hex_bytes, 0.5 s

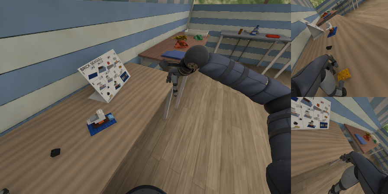R 137 320 433, 0 100 0, -11 0 99, 96, tips 15 -12 123, 21 106 124, 4 106 125, -13 107 122, -28 104 102. L -530 540 -7, 12 99 -4, -46 2 -89, 28, tips 16 -17 106, 16 -76 107, 6 -43 74, -10 -41 66, -21 -39 60. Base. Camera 562, 0 67 74, 100 0 0

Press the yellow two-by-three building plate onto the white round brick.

8008008008008008000008008008008008008008008008008008008008008008007D58029457FC801831B66800800800800800800800800800800800800800800800800800800
